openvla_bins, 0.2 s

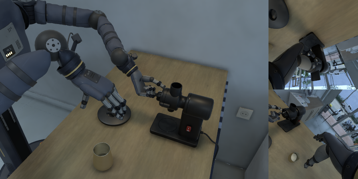R -92 53 630, -1 79 62, 99 11 -12, 96, tips 15 -12 123, 21 106 124, 4 106 125, -13 107 122, -28 104 102. L 112 3 897, 92 25 -30, 10 -89 -44, 7, tips 16 -30 124, 15 -63 125, 7 -43 70, -10 -40 62, -22 -39 57. Base. Camera 717, 1 -79 -61

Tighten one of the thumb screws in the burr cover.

128 128 128 128 128 128 255 128 128 128 128 128 128 128 128 128 128 128 128 128 128 128 128 128 128 62 110 151 17 128 128 128 128 128 128 127 127 128 128 128 129 128 128 128 128 128 128
